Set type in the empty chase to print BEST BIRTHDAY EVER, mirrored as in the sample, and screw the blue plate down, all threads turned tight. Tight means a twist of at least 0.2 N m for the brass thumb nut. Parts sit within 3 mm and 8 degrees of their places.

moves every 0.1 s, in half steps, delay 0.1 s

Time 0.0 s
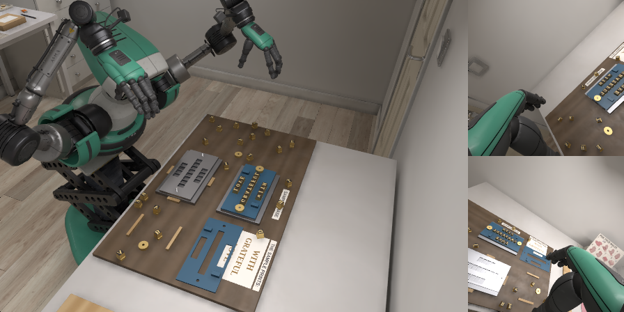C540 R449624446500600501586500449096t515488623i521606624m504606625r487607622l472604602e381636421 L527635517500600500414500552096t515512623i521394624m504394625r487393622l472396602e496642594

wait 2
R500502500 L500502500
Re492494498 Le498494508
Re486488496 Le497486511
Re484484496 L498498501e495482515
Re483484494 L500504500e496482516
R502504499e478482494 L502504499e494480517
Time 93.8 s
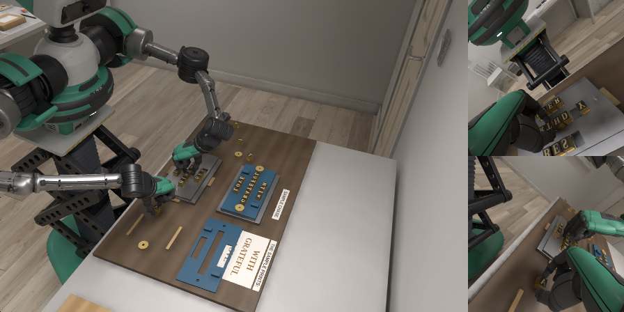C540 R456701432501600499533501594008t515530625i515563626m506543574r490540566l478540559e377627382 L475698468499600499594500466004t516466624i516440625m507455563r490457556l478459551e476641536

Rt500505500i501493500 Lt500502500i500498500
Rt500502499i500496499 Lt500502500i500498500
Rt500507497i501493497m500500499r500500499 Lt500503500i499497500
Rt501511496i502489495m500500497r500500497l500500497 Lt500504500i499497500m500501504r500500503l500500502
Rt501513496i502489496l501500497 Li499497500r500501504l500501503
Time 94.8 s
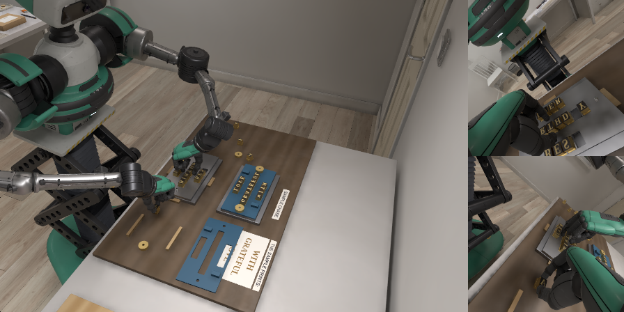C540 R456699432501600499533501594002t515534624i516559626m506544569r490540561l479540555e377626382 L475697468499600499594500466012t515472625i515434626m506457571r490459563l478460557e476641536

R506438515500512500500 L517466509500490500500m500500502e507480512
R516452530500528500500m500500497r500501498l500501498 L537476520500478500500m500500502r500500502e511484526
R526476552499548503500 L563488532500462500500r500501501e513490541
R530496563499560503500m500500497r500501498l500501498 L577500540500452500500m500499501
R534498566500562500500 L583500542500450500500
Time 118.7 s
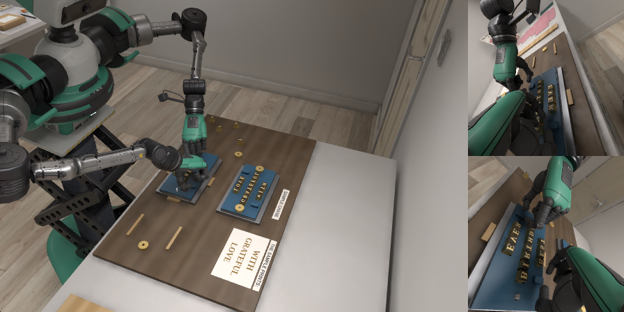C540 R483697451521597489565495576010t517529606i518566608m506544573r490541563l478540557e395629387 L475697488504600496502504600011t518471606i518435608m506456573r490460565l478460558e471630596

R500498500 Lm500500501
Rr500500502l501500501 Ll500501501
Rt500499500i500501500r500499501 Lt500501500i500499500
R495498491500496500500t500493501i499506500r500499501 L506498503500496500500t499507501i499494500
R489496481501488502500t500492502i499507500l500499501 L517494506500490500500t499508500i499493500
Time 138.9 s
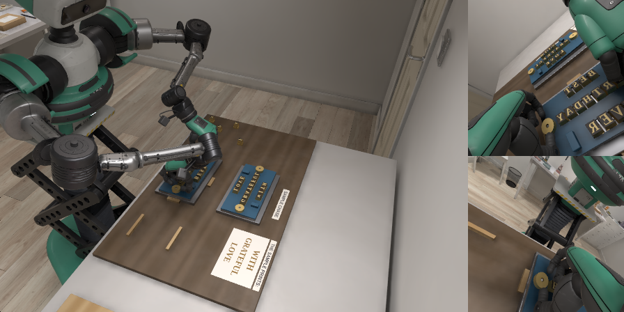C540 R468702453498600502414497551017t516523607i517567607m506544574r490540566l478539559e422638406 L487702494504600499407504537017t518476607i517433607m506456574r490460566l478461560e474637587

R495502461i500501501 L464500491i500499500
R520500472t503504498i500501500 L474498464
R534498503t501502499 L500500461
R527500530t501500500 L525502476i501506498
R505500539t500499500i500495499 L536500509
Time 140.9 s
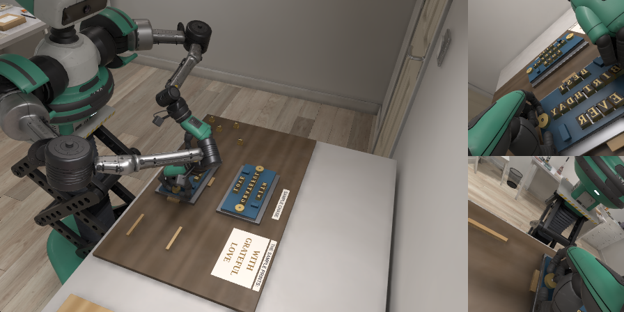C540 R469702447497600502414496551016t517526606i517570608m506544574r490540566l478539559e421637404 L482702491504600498407504537017t517474606i516428608m506456574r490460566l478461560e475638586

R505500539t500499500i500495499 L534498510
R478500529i500494499 L524498537i500501500
R464500498 L498500540i500500501e485490541
R471500471t500501500i500499500 L474502522e492494518
R494502462i500501500 L464500491
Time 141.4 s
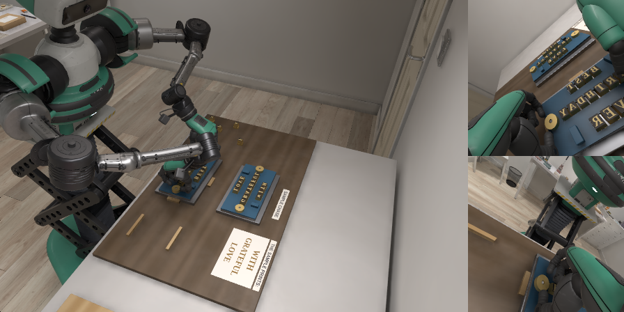C540 R467702451498600502414497551018t516523607i517567608m506544574r490540566l478539559e421637405 L486702495504600498407504537016t517475606i517432608m506456574r490460566l478461560e473637589

R520502472t502504499 L472500465
R534498503 L502500460
R527500530e529498529 L525500476
R506500541t500499500i500496499e515496514 L534498510i500503498
R479498531i500494499e493496492 L526498536i500501499
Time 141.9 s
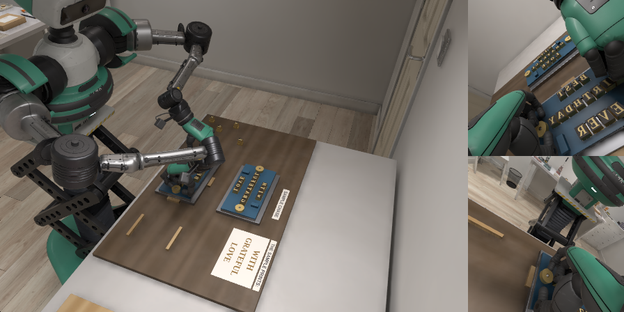C540 R471702451497600503414496551016t518526606i517572608m506544574r490540566l478539559e423637407 L485702489504600499407504537016t517475606i517432608m506456574r490460566l478461560e476638583

R464498498e476498475 L501500541
R473500470t500501500i500499500e471496471 L476500526t496497499i500499501
R495504461i500501500 L464502491
R518502468t504505498i500501500 L474500464t500499500
R533498501t501502499 L501498458t501500500
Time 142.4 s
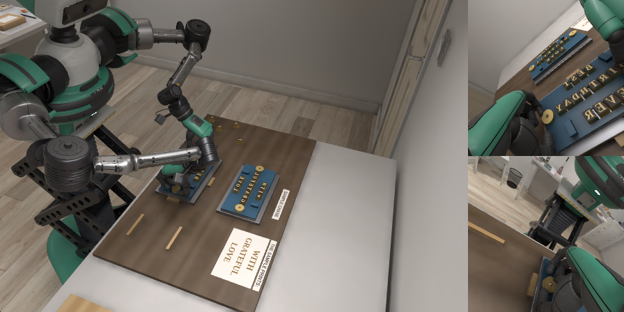C540 R468702448498600502414497551015t517525607i517568608m506544574r490540566l478539559e420637403 L483702494504600498407505537017t516474606i516428609m506456574r490460566l478461560e474638588

R527500530 L524500474i501506498e508494479
R506500541t500499500 L535500507e497488515
R479500531i500494499 L526500536e487490540
R464500498 L499500542e485496541
R473500470i500499500 L474500527t496496499i500499500
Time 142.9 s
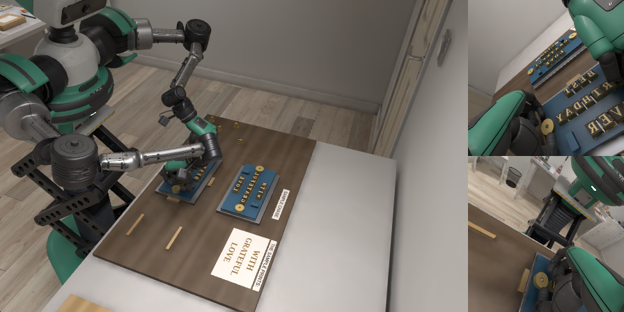C540 R468702453498600502414497551017t516524607i517568608m506544574r490540566l478539559e423637406 L487702494504600499407504537018t519477607i517432607m506456574r490460566l478461560e474637586

R495502461t502503499 L464500491
R519500470t504504499i500501500 L474498464
R532498502t501502500e524496525 L501498458
R529500529e530496531 L524500474i501506498
R508500537t499500500i500496499 L530498508
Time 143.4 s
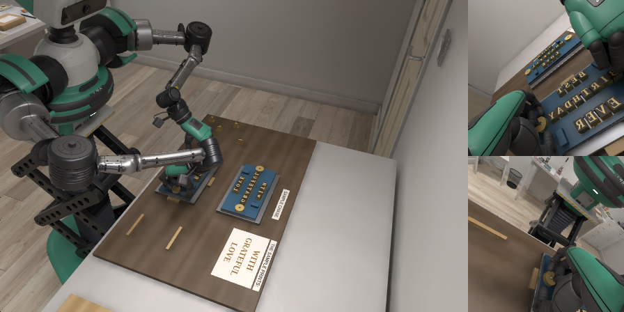C540 R470702448497600503414496551017t518526606i517573609m506544574r490540566l478539559e422637405 L483702490504600499407504537016t517474606i517430608m506456574r490460566l478461560e475639584

R488500530i500494498 L520500537i500501500
R483498515t500499500 L512500537t498499500
Ri500499500 L506500518t497498500
Lt499499500
hold
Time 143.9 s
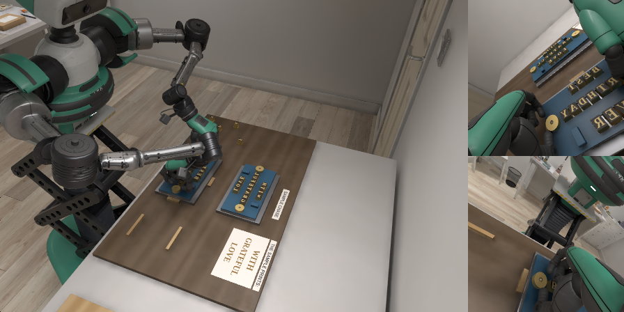C540 R469702453498600502414497551015t517525607i517568607m506544574r490540566l478539559e423637406 L487702495504600498407504537015t517474607i517432607m506456574r490460566l478461560e473638589

hold
Rt500501500 Lt501500500
R490500492 L491500505
R476500475 L477500509e499496505
R481500465 L468498498
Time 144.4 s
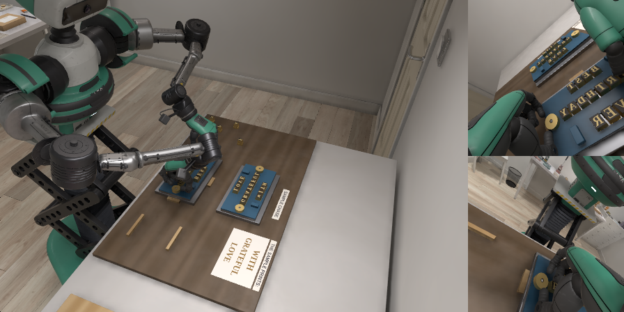C540 R468702452498600502414497551016t515525607i517568608m506544574r490540566l478539559e422637406 L486702495504600499407504537015t517474607i517432607m506456574r490460566l478461560e473638589

R505500465 L469498472t500501500
R526500485t503502498 L488500460
R533498517t501500499 L514500461
R520500537 L532498491i501506498
R493500544e505496504 L534500526i500502500
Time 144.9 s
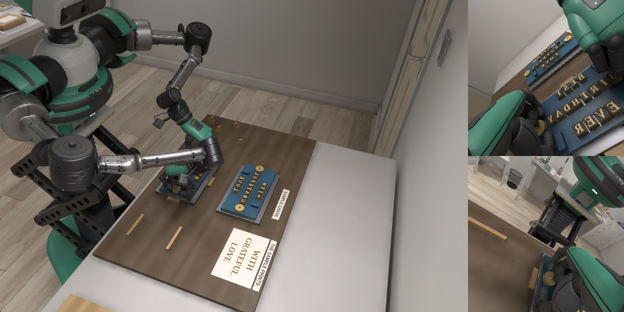C540 R470702449497600503414496550017t518526606i518572609m506544574r490540566l478539559e422637406 L484702489504600499407504537016t517474606i517432608m506456574r490460566l478461560e476639583

R472500519i500496499e485492483 L513500541i500500501
R465498481i500499500e471494471 L486502539t495497499i500499500
R480502466t501502500e478498478 L467500510t495497499
R506502464t503503499i500501500 L465500476
R528500484t502503499 L487498459t499500500
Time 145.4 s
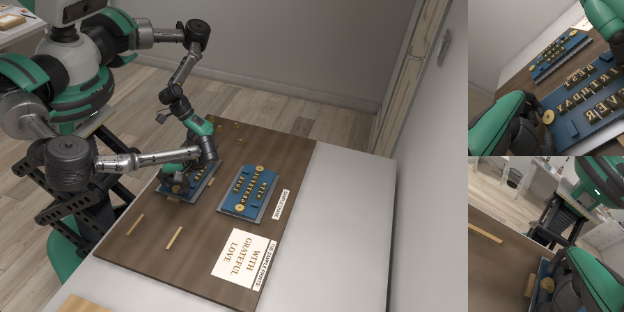C540 R467702449497600502414497551016t517525607i517568608m506544574r490540566l478539559e420636403 L483702495504600499407504537017t517474606i517429608m506456574r490460566l478461560e473638589

R535498516t501501500 L513498460t501500500i501505499e515496466
R517500536 L532500491i501506499
R490500543t499499500i499495499 L532500527i500502500
R472500519t499499500 L511500542i499500500
R467500483 L486500539t495498500i500499500
